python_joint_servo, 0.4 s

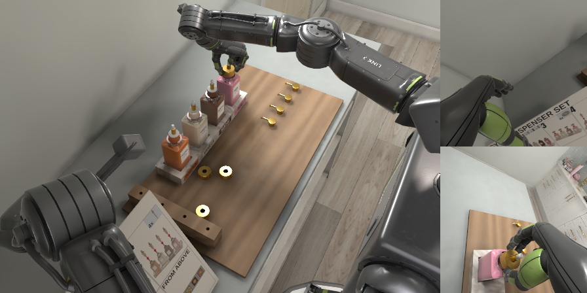R joints 94 18 -100 35 73 -115 132, 595 -326 158, 0 0 -100, -52 -86 0, 30, tips 13 24 124, 24 68 125, 6 69 125, -10 43 56, -22 42 51. L joints -12 125 35 95 112 -70 25, 467 356 411, 0 0 -100, -100 0 0, 96, tips 15 12 123, 21 -106 124, 4 -106 125, -13 -107 122, -28 -104 102. Torso joints 440. Base. Camera 158 455 920, 32 -54 -78, -86 -51 -1
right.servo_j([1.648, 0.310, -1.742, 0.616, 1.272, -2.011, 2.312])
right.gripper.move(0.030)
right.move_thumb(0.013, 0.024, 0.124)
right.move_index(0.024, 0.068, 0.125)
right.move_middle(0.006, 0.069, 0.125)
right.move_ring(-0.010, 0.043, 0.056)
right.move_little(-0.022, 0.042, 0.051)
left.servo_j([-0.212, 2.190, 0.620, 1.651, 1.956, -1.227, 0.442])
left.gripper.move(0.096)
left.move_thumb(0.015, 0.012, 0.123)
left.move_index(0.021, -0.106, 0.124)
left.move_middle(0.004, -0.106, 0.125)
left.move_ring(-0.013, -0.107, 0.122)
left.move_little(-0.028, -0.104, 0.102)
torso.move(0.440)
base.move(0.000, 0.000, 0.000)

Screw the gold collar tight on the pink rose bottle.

right.servo_j([1.647, 0.311, -1.740, 0.617, 1.279, -2.010, 2.318])
right.gripper.move(0.047)
right.move_thumb(0.014, 0.015, 0.124)
right.move_index(0.024, 0.077, 0.125)
right.move_middle(0.006, 0.078, 0.125)
right.move_ring(-0.010, 0.040, 0.061)
right.move_little(-0.022, 0.041, 0.054)
left.servo_j([-0.212, 2.189, 0.619, 1.651, 1.955, -1.227, 0.441])
